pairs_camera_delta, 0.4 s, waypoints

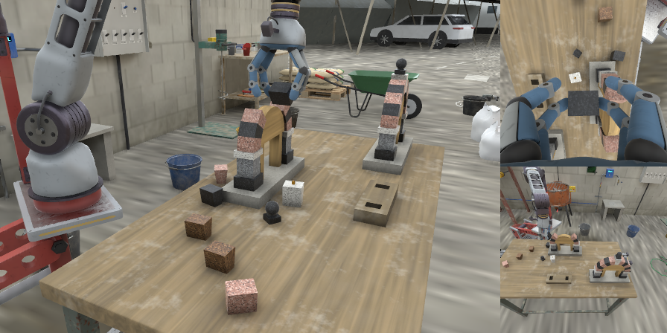R 62 -162 858, -6 97 25, -89 -17 42, 66, tips 18 -41 146, 18 41 146, -18 27 146, -18 -29 146. Base. Camera 423, 0 -94 -35

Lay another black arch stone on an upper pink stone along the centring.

position x=-44 y=-20 z=+78 rotation rx=+4.0 ry=+0.2 rz=-2.2 grip=+1 thumb thumb_x=+0 thumb_y=+0 thumb_z=+0 index index_x=+0 index_y=+0 index_z=+0 middle middle_x=+0 middle_y=-16 middle_z=-5 ring ring_x=+0 ring_y=+17 ring_z=-5 | base forward=+0 left=+0 turn_left=+0.0
